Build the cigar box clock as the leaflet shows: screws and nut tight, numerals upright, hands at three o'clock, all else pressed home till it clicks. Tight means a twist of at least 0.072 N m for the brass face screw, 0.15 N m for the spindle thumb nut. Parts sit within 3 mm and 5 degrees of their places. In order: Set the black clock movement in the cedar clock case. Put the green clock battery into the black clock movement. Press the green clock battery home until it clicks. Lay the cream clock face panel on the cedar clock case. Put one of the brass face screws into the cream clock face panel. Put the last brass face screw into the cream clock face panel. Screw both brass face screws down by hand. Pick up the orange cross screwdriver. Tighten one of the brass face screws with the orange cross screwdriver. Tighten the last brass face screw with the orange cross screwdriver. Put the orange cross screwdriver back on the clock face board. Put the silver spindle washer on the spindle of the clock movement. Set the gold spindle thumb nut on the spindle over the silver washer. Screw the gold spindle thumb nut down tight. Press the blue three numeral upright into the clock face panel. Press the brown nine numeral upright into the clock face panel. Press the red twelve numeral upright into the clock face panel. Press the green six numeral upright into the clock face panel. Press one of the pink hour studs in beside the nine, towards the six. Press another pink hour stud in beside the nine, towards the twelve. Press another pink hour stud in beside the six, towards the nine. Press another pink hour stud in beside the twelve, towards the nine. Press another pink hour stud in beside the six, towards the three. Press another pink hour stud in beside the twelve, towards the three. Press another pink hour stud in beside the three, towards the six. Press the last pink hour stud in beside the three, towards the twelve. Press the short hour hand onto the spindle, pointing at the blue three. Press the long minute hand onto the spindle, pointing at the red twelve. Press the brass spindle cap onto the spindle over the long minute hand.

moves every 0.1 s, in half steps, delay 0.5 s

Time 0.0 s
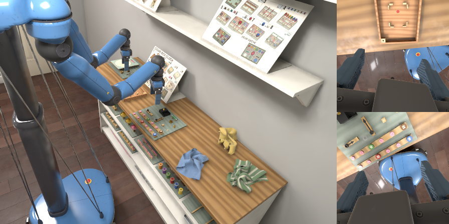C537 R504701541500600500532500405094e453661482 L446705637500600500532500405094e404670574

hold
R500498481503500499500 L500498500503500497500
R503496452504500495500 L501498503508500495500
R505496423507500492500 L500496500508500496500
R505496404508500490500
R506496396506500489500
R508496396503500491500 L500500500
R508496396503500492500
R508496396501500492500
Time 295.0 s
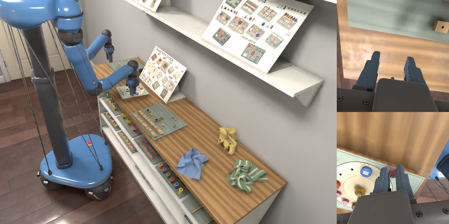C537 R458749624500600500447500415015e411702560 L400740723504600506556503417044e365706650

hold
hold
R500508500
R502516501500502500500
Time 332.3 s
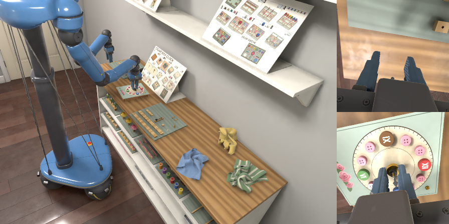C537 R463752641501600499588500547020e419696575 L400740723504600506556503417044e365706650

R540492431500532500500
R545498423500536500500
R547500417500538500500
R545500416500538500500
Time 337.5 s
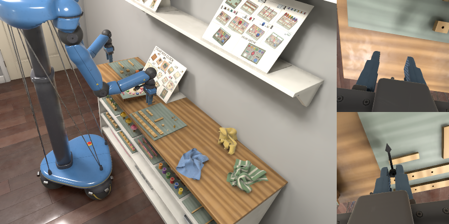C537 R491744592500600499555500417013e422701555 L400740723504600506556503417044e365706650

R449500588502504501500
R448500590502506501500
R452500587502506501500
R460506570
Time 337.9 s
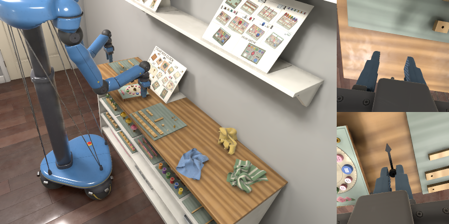C537 R478744615500600499551499414013e421700562 L400740723504600506556503417044e365706650

R471510551502502501500
R486506527
hold
R501500498500500500500
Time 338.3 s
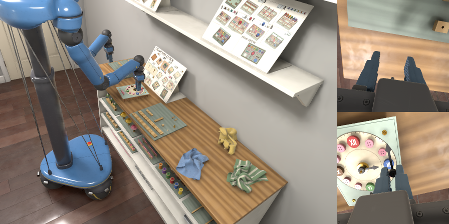C537 R468744632500600500548500412013e420697571 L400740723504600506556503417044e365706650

hold
R500502500
R500512500
R499522497
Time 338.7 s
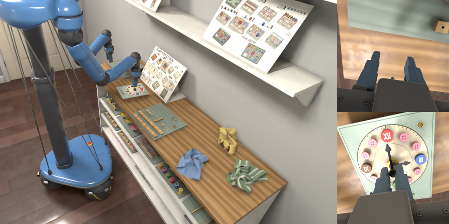C537 R463746642500600500547501412013e420696575 L400740723504600506556503417044e365706650

R499526496
R501520498
R501512498500502500500
R501508498
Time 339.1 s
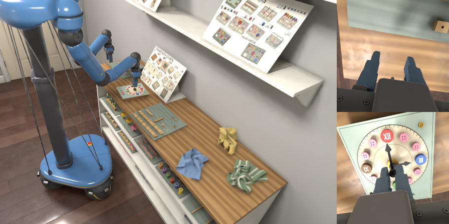C537 R463747641500600500547500412013e420696575 L400740723504600506556503417044e365706650

R501500498
R501494498
R501492498
hold
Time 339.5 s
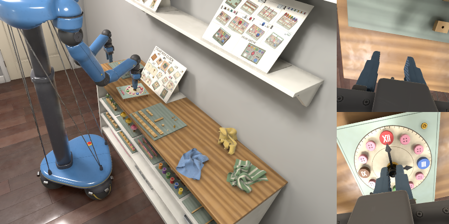C537 R463750641500600500547500412013e419696574 L399740723504600506556503417044e365705650

R498496499
hold
hold
hold
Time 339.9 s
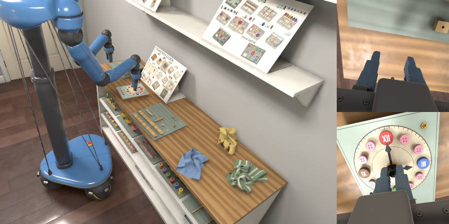C537 R463750641500600500546500411013e419696574 L400740723504600506556503417044e365706650

R500494500
R500490500
R500498500
R500512500
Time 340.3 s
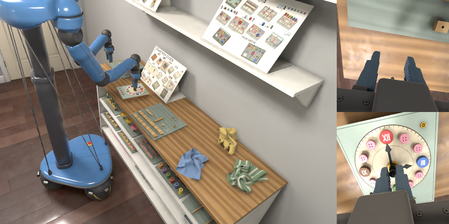C537 R463749641500600500546500411013e419696574 L399740723504600506556503417044e365706650

R500518500
R500518500
R501512498
hold
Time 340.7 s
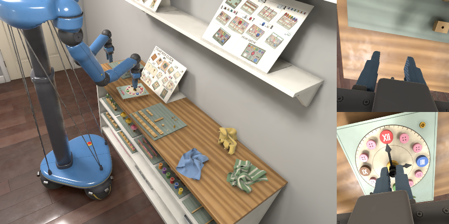C537 R463749641500600500546500411013e419696574 L400740723504600506556503417044e365705650

R501502498
R499494497
R499492497
R500492500
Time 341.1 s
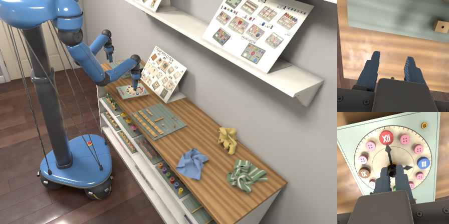C537 R463750641500600500546500411013e419696574 L399740723504600506556503417044e365705650

hold
hold
hold
hold
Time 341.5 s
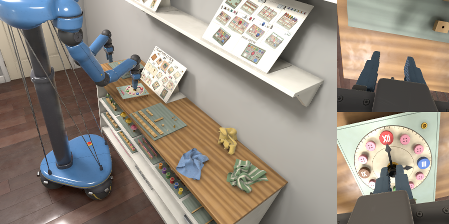C537 R463750641500600500546500411013e419696574 L400740723504600506556503417044e365706650

R500502500
R500504500500500500515
R498502499500500500507
hold
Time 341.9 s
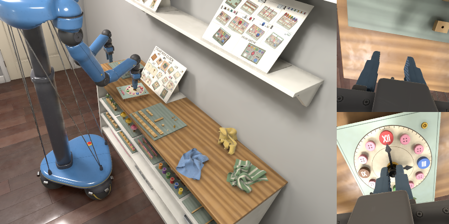C537 R463750641500600500546500411013e419696574 L399740723504600506556503417044e365706650

hold
hold
hold
hold
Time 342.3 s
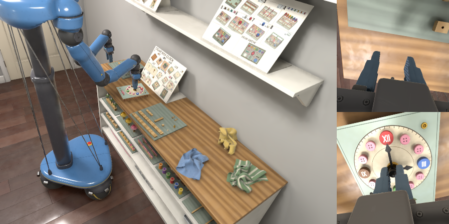C537 R463750641500600500546500411018e419696574 L400740723504600506556503417044e365705650

hold
R501480496
R509462488
R533470463500500500505
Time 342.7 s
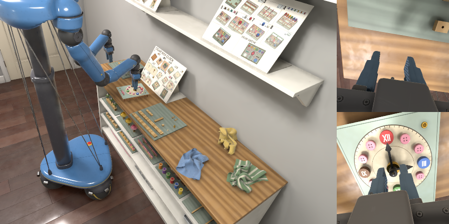C537 R463750641500600500546500411020e419696574 L400740723504600506556503417044e365705650

R555488435
R565496421
R565498419500500500497
R565500419
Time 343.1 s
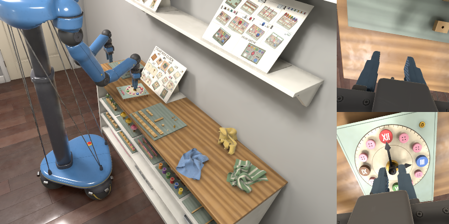C537 R464746640500600500546500411020e420696574 L400740723504600506556503417044e365705650

R565500419
R565500419
R565500419
R567500422
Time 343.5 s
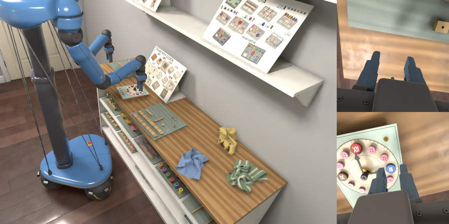C537 R479745622499600501546501411025e423698567 L400740723504600506556503417044e365706650

R567500420
R565498419
R565498419
R565500421
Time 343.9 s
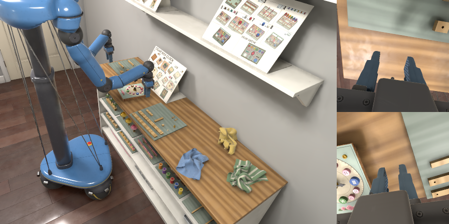C537 R492745606499600501546501411022e427698561 L399740723504600506556503417044e365706650

R565500421
R565498419
R565498419
R565500421
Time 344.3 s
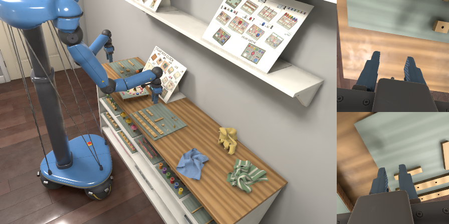C537 R507745588499600501546501411022e435696556 L400740723504600506556503417044e365706650

R567500420
R565502421
R561508426
R545526446
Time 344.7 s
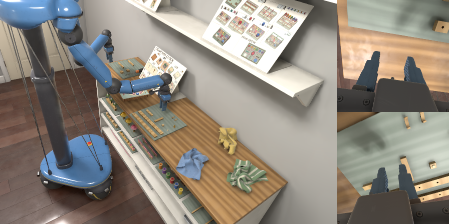C537 R521745570499600501546501411022e444691551 L400740723504600506556503417044e365706650

R524542470499500497500
R508530490
R503508499
hold
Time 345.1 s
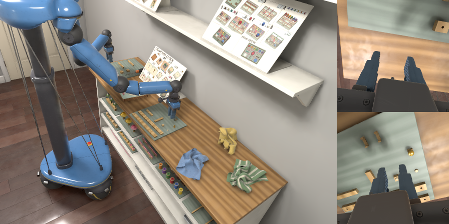C537 R536746553499600501546501411022e457683545 L400740723504600506556503417044e365706650

hold
R497516501
R499532502
R499530502
